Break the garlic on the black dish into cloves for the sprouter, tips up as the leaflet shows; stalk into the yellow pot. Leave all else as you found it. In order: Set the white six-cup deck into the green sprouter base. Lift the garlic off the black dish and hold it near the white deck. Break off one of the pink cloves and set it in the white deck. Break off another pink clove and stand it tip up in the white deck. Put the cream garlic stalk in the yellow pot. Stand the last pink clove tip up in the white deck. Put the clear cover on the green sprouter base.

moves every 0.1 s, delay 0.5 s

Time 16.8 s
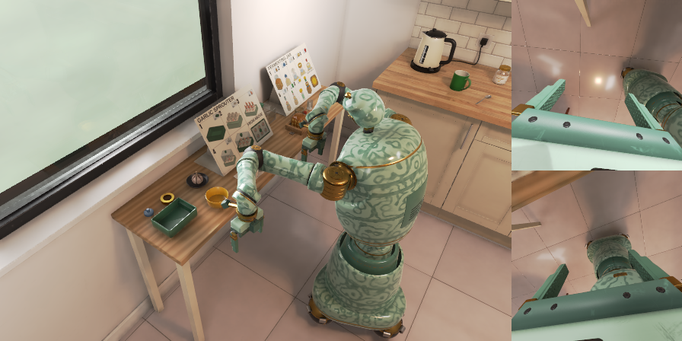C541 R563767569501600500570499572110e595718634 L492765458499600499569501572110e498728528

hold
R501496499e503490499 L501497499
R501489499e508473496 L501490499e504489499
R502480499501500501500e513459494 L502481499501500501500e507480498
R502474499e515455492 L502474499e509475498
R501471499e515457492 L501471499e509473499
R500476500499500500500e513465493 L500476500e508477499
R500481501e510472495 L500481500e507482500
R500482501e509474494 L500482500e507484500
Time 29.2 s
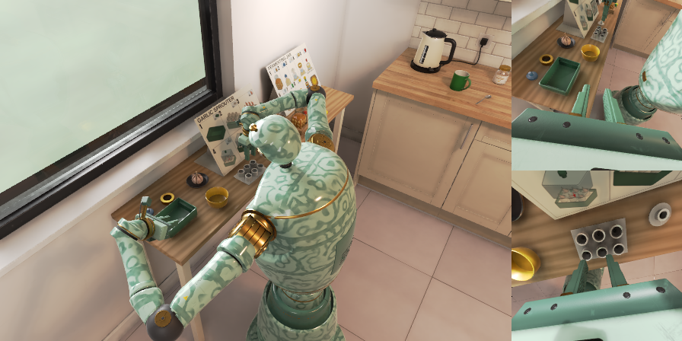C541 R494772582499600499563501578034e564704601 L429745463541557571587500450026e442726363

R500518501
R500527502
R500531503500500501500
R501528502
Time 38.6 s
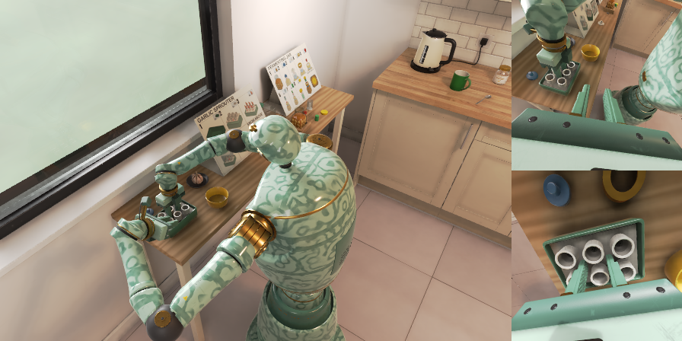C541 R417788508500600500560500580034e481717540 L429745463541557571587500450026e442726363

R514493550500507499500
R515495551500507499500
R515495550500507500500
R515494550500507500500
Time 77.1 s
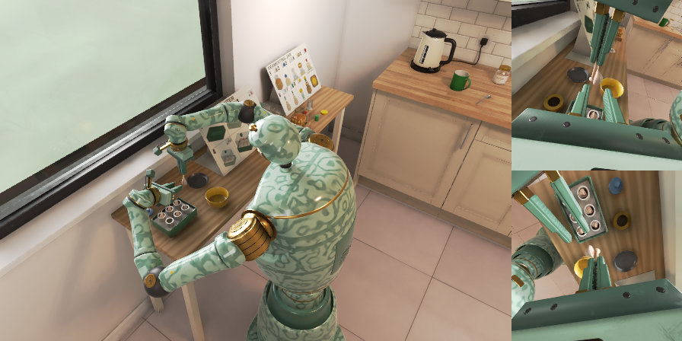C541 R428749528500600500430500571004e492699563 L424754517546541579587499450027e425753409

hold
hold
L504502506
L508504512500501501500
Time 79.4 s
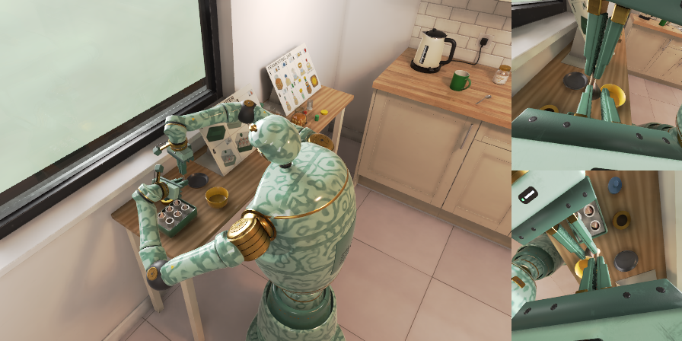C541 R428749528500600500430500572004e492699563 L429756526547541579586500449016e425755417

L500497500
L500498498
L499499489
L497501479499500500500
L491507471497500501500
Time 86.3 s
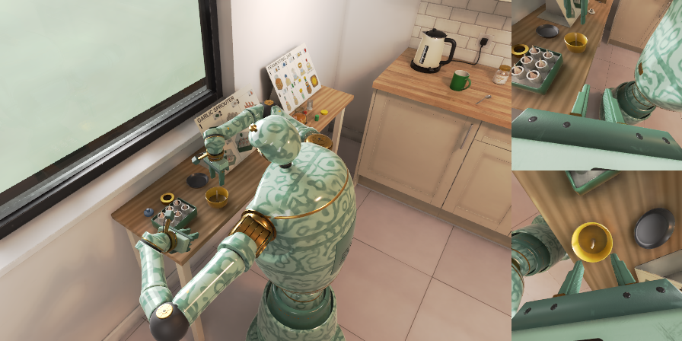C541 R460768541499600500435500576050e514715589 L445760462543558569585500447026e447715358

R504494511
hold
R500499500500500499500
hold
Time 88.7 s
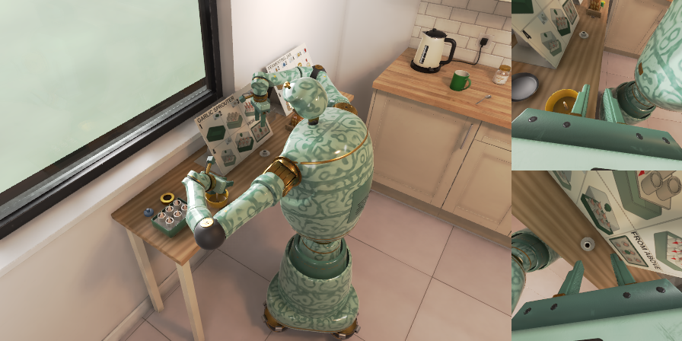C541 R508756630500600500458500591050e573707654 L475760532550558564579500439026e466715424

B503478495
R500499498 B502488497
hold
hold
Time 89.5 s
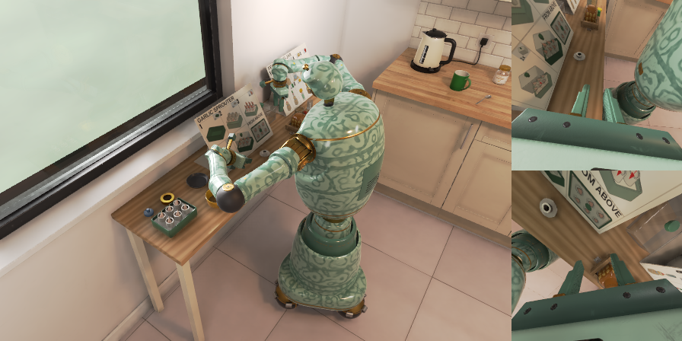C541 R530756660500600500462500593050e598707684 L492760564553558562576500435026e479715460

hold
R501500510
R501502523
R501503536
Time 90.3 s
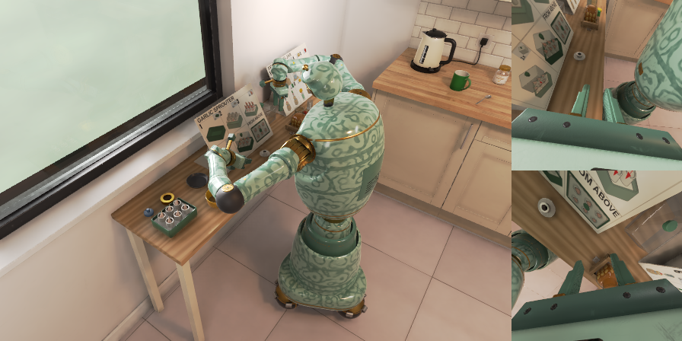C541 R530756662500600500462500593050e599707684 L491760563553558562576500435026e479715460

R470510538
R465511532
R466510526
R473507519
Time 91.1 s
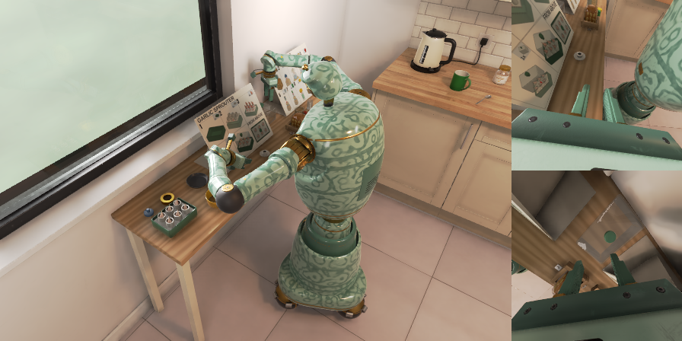C541 R517763697500600499462501593050e590709682 L491760563553558562576500435026e479715460

hold
R500499500
hold
hold
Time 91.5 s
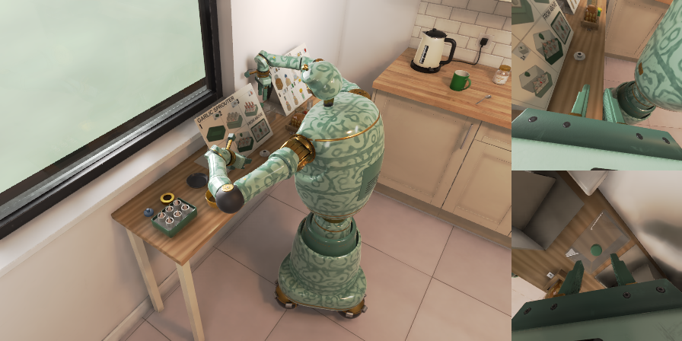C541 R510765702500600499462501593050e579710679 L491760563553558562576500435026e479715460

hold
R499508499
R498516499
R497521499
R498520499
R499518499
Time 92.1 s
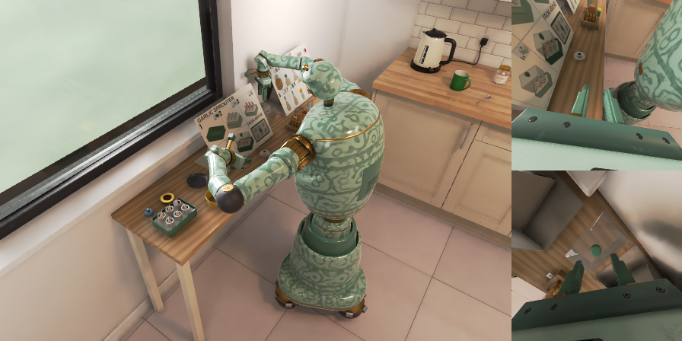C541 R510765702500600500462500593050e579710679 L491760563553558562576500435026e479715460

R500515500
R500513500
R500511499
R500506500
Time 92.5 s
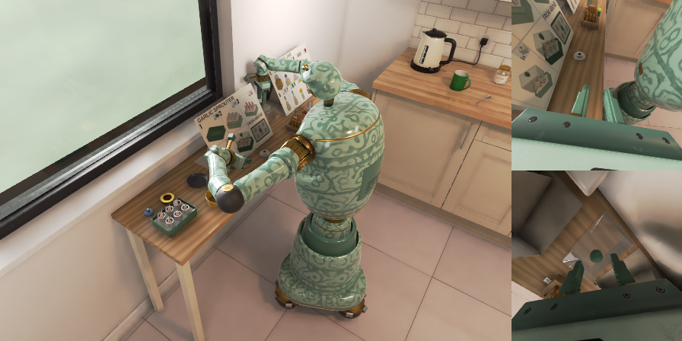C541 R509772701500600500462500592050e578713678 L491760563553558562576500435026e479715460

hold
hold
R501499499501500500466
hold
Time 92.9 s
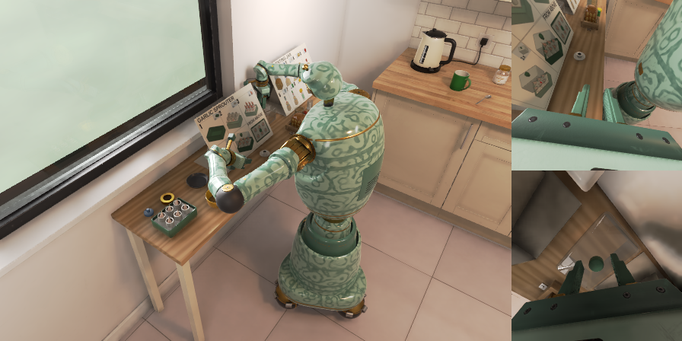C541 R509778701500600500462500593050e578717678 L491760563553558562576500435026e479715460

hold
R500500500
hold
hold
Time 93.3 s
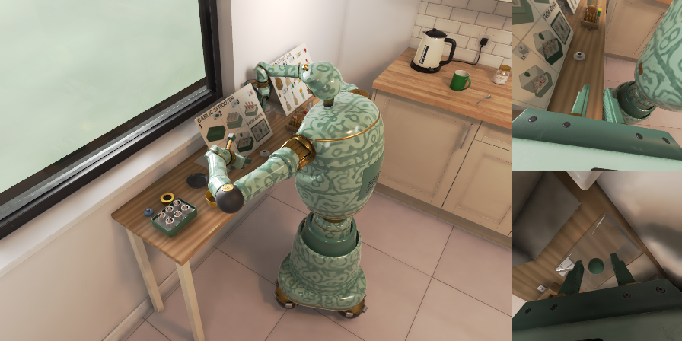C541 R509779701500600500462500592050e578718678 L491760563553558562576500435026e479715460

hold
hold
R500500500
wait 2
R502491499
R505480497
R511470492
R516465487
R520459485499500500500
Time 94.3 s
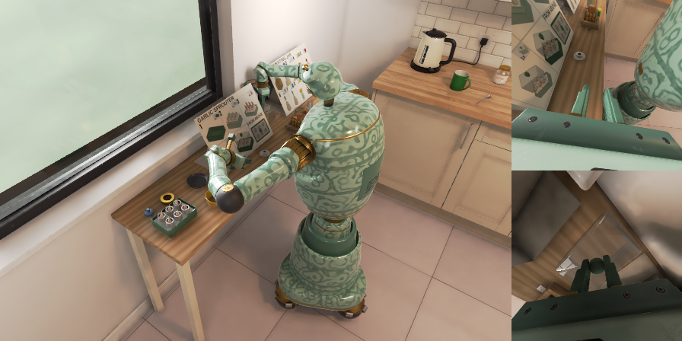C541 R509779701500600501462499592025e578718678 L491760563553558562576500435026e479715460

R522454484
R521450484
R520449484
R523455480
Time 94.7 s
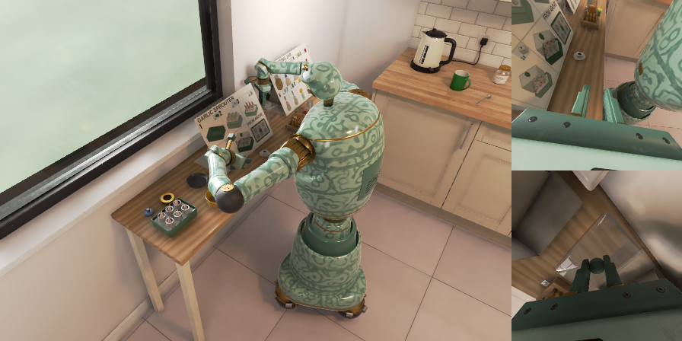C541 R511772700500600501462499592025e581714680 L491760563553558562576500435026e479715460

R529464474
R535478468
R538489463
R534496457499496499500
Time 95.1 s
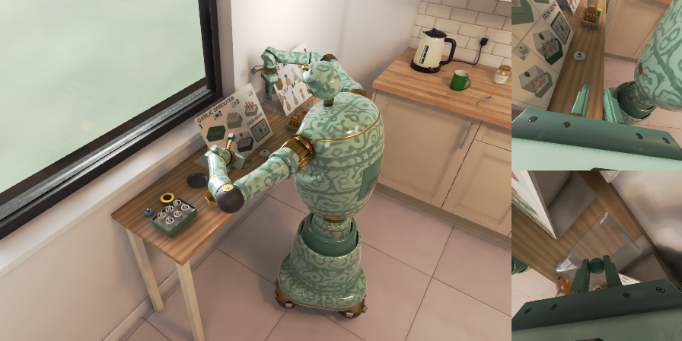C541 R519754694499600501462499593025e592704682 L491760563553558562576500435026e479715460

R526497452498490499500
R510498449499482499500
R495499447499475499500
R486500448499471499500
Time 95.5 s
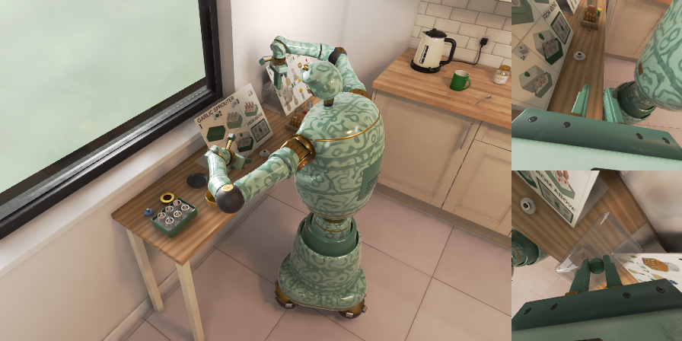C541 R531739683499600501462498593025e603697683 L491760563553558562576500435026e479715460

R485500453499472500500e468492494
R488499464500479500500
R493499475500486500500
R496499487499492501500
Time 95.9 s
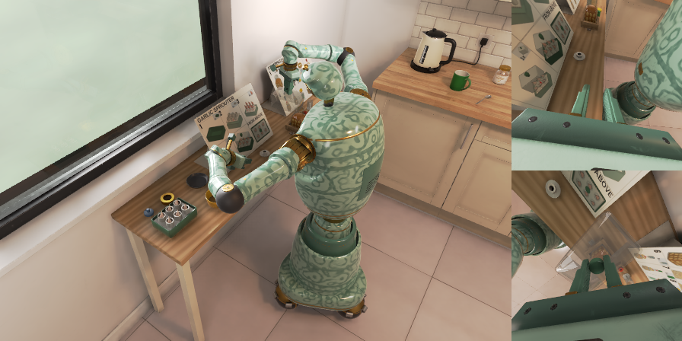C541 R541737664499600501449499586025e610698684 L492760563553558562576500435026e479715460

hold
hold
hold
hold
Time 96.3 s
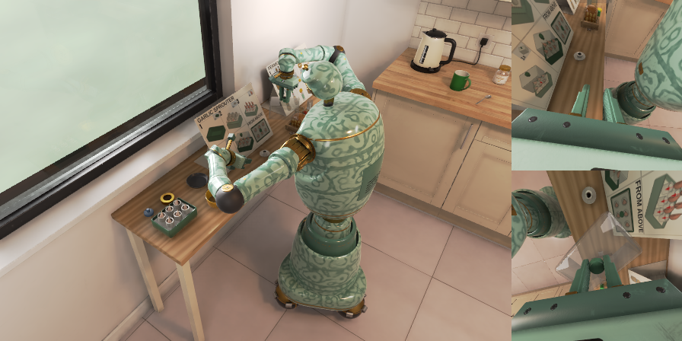C541 R536737645500600501421500562025e598694681 L491760563553558562576500435026e479715460

B500502502
B501508506
B502517513
B502526520
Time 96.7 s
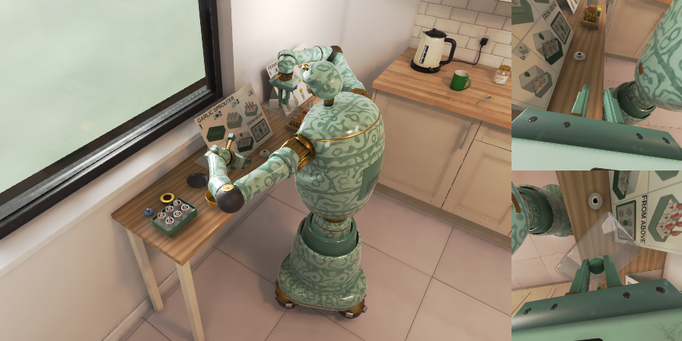C541 R535737642500600500417500556025e595694681 L491760563553558562576500435026e479715460

R498499497501500499500 B503534527
B503541532
R500499499 B504548538
B504554542
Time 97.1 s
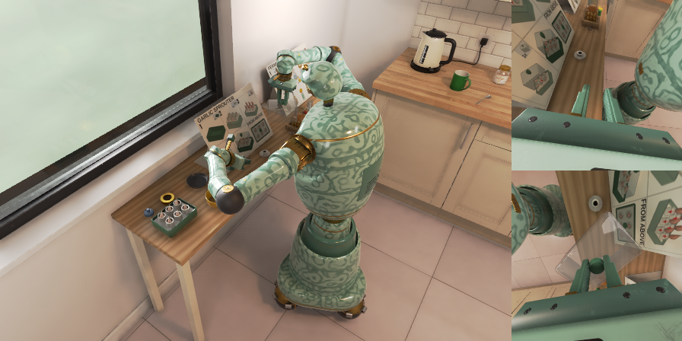C541 R532737640499600500416500555025e593694680 L490760561552558562577500436026e478715458

B504558545
B504561547
B504562548
B504562548
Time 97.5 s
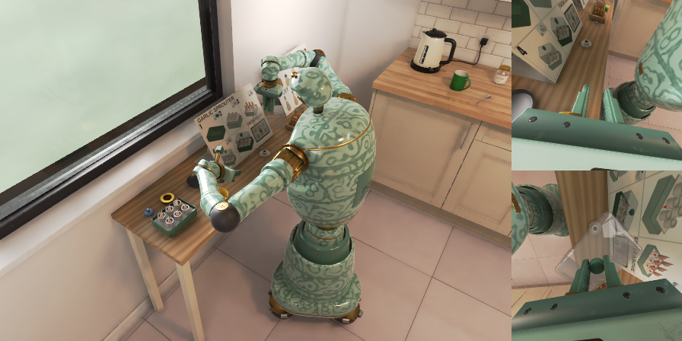C541 R513738623500600500412500548025e573694670 L478760541546558567582500443026e476715440

B503560546
B503557544
B504552540
B504546536
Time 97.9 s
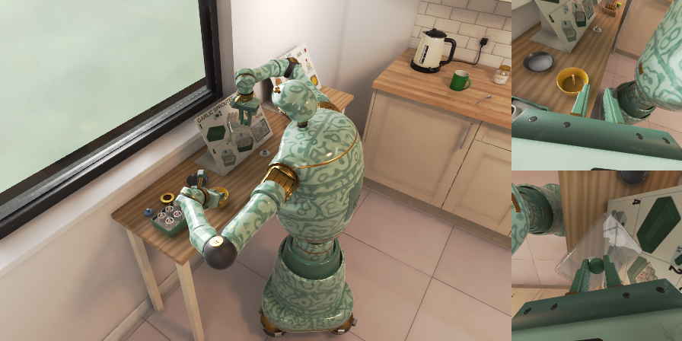C541 R486737593500600501406500535025e540694648 L463760507537558572589500455026e474715408

B503539531
B502531525
B502523518
B502514510
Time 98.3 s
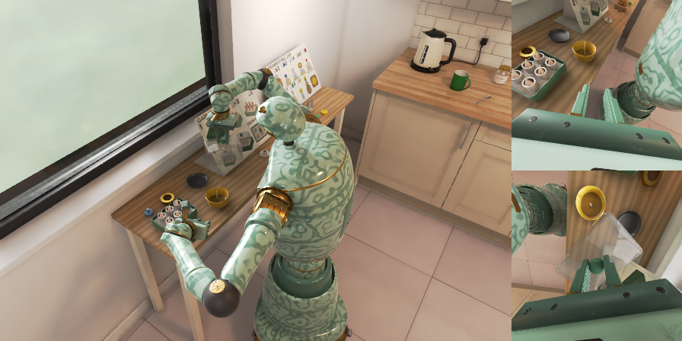C541 R464737560500600501402500522025e510694621 L452760471527558577594500467026e477715374

hold
hold
hold
hold
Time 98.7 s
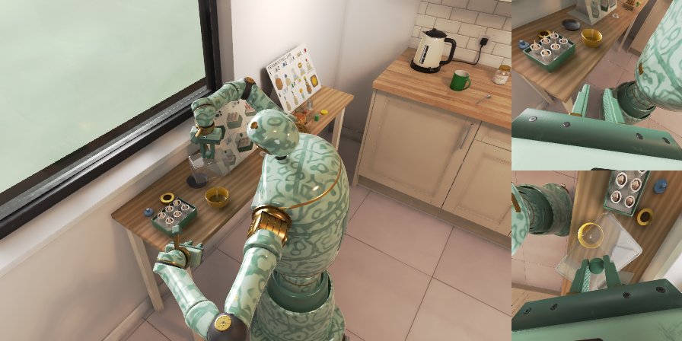C541 R453737538500600501401500514025e491694601 L448760448520558579597500475026e482715352

hold
hold
hold
R493502494500497500500
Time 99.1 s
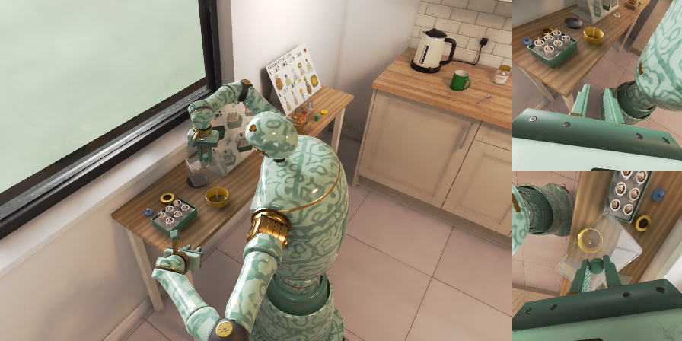C541 R451737535500600500401500513025e487694597 L448760446519558579597500476026e483715347

R483505487500493500500
R473509479500489500500
R467512474500487501500
R464513471500485501500
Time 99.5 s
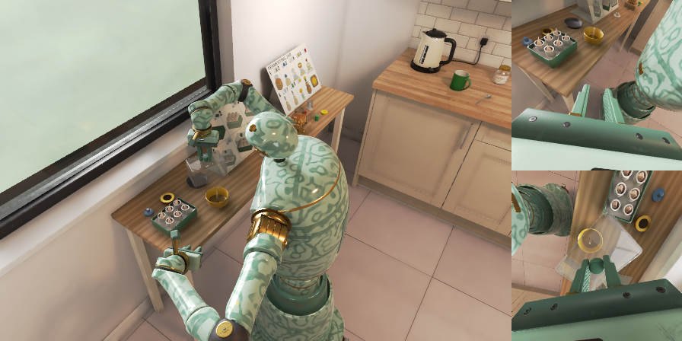C541 R451737535500600501401500513025e488694597 L448760445519558579597500476026e483715347

R462513470500485501500
R460513470500484501500
R461514471500484501500
R467516474499487502500
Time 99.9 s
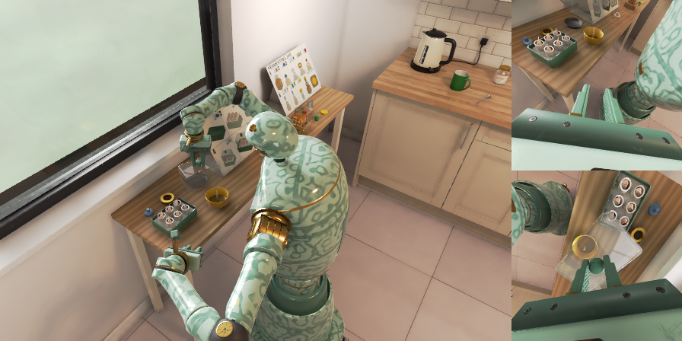C541 R443741529501600501400501501025e482694592 L448760445519558579597500476026e483715347

R475518480499490502500
R485518489500494501500
R494517496
R499509499
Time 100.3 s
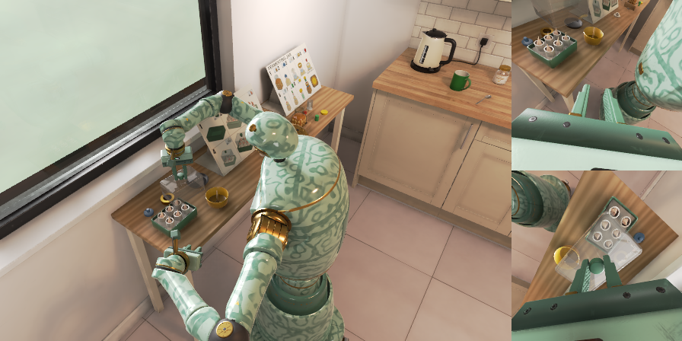C541 R426747516501600501403501478025e470696577 L448760445519558579597500476026e483715347

R501502500
hold
hold
hold
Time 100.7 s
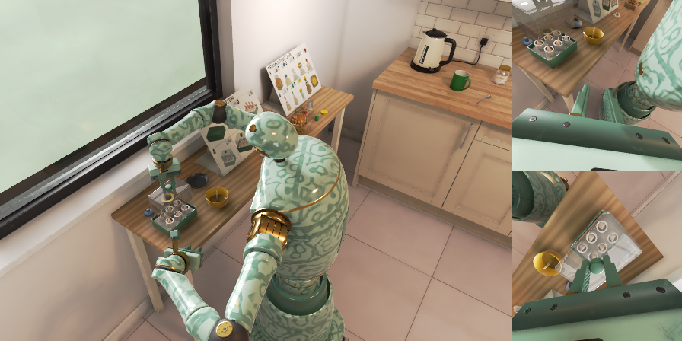C541 R417755509500600501406501466025e464700565 L448760445519558579597500476026e483715347

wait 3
R501499499
hold
hold
R500499500
R500500500
R501505501499499501500
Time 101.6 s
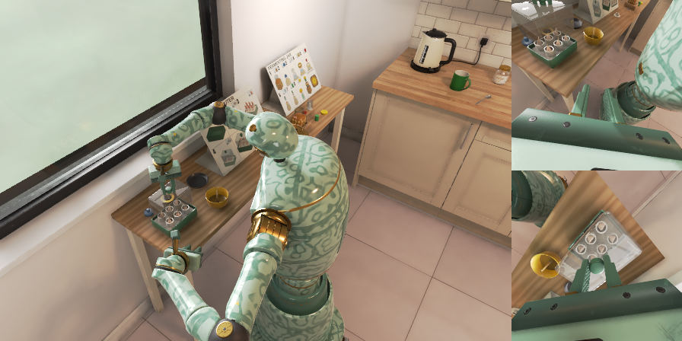C541 R417756509500600500406500466025e463701565 L448760445519558579597500476026e483715347

R502511502
R502516502
R501519502
R500517501
R500512500
R501506500
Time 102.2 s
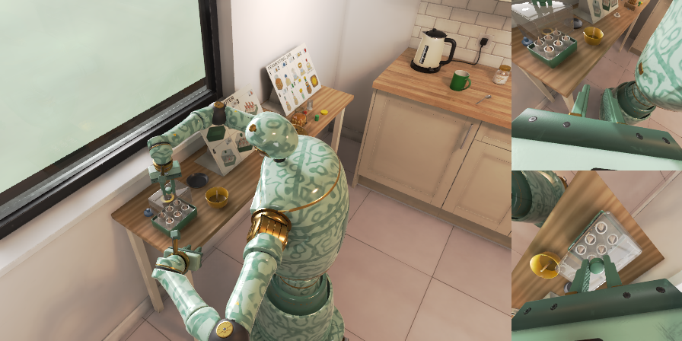C541 R417757508500600500406499465025e463702565 L448760445519558579597500476026e483715347

hold
hold
hold
hold
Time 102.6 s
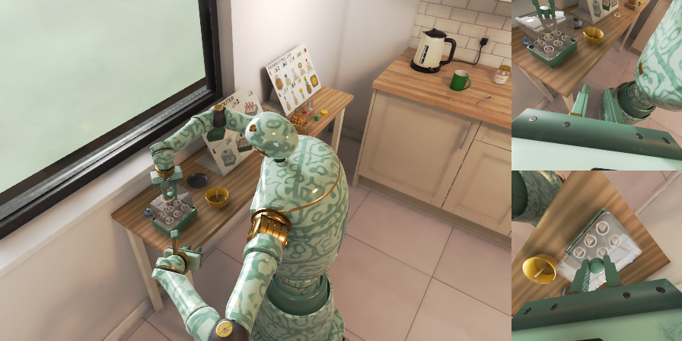C541 R417765509499600499406499465025e463707567 L448760445519558579597500476026e483715347

R500500500
R500502500
R501504500
R501505500500500501500
R500505500
R500504500
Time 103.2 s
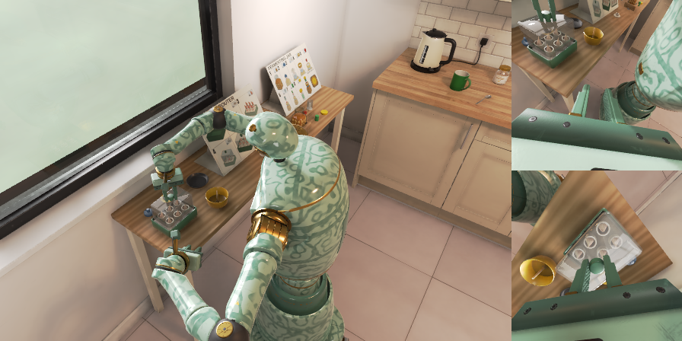C541 R417766509499600499406499465025e463708567 L448760445519558579597500476026e483715347

R501504500
R501505500501500500500
R500505500
R501499500500500500500
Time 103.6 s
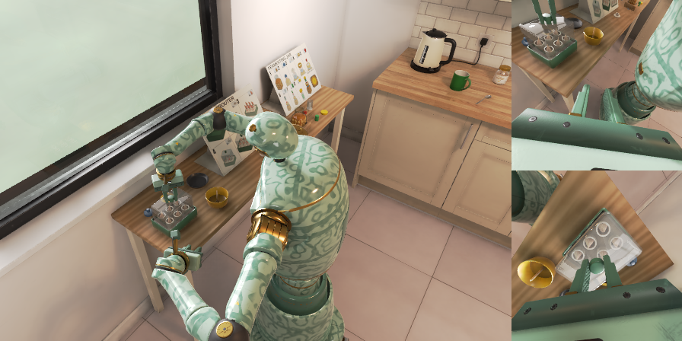C541 R417769509498600499406498465025e463709567 L448760445519558579597500476026e483715347

hold
hold
R500499500
hold
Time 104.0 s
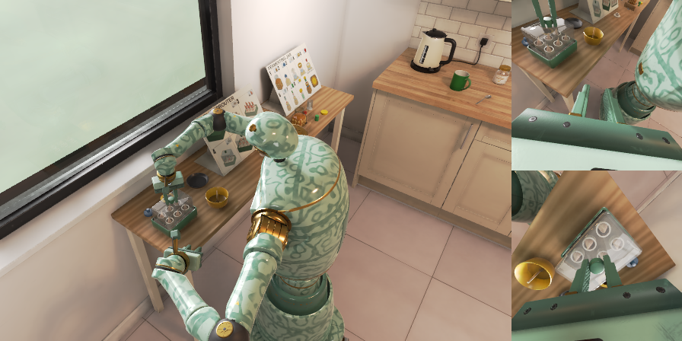C541 R417771509499600500406499465025e463710567 L448760445519558579597500476026e483715347

hold
R501499500500500500525
R501499499
hold
hold
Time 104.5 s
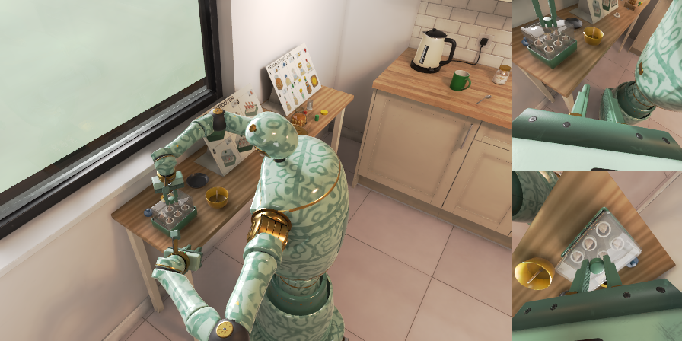C541 R417770509498600500406498465025e463710567 L448760445519558579597500476026e483715347

hold
R500493500
R501482500
R504470498
R508462494
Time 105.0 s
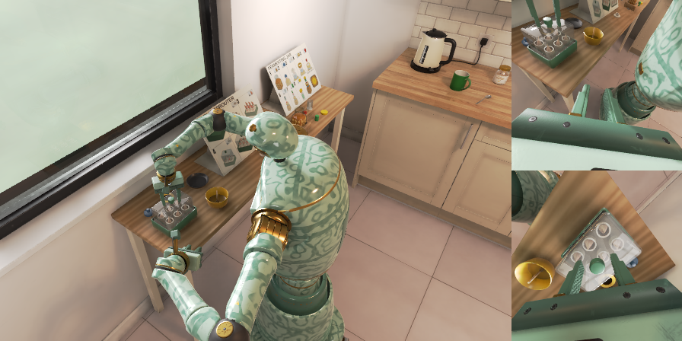C541 R417770509498600500406499465050e463710567 L448760445519558579597500476026e483715347

R515462489
R522468484
R521477485
R516484489
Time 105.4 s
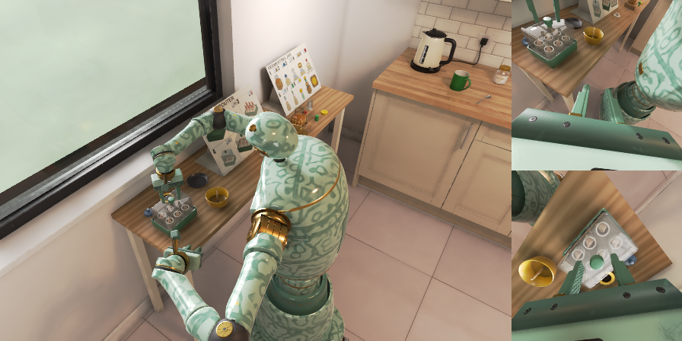C541 R417765509499600500406499465050e463708567 L448760445519558579597500476026e483715347

R509492494
hold
hold
hold
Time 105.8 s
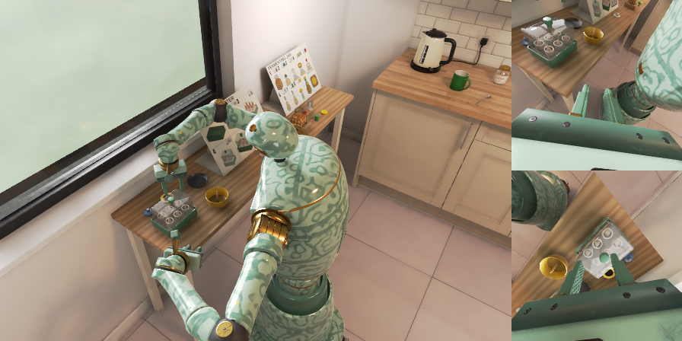C541 R424751504498600500406498465050e464699566 L448760445519558579597500476026e483715347

hold
R501499500
hold
hold
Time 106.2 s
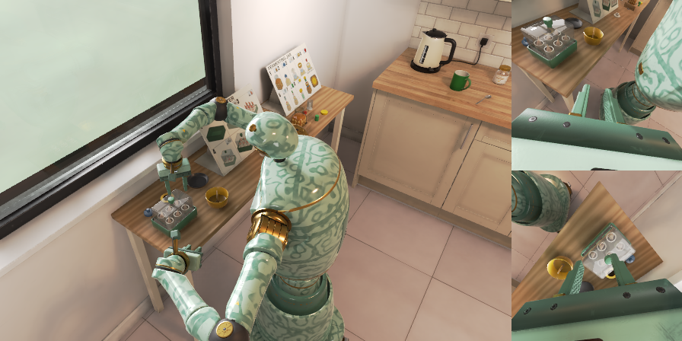C541 R427748502498600500406498465050e464696565 L448760445519558579597500476026e483715347

hold
hold
hold
hold
